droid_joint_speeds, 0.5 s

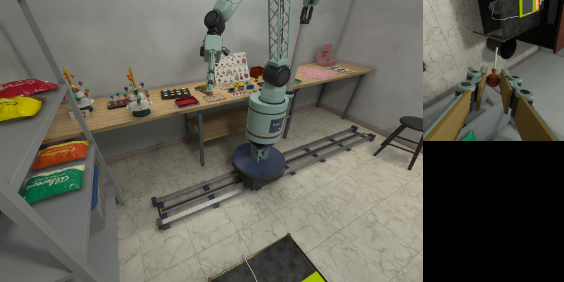R joints 89 7 130 66 36 -29, 223 -596 1099, 54 -35 -76, 72 -27 64, 25. Torso joints 9. Base. Camera 1023 -957 1419, -74 34 -59, 42 91 -2

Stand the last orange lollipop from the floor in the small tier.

[0.36, -0.01, -0.06, -0.10, 0.00, -0.41, 0.87, 0.000, 0.000, 0.000, 0.000]
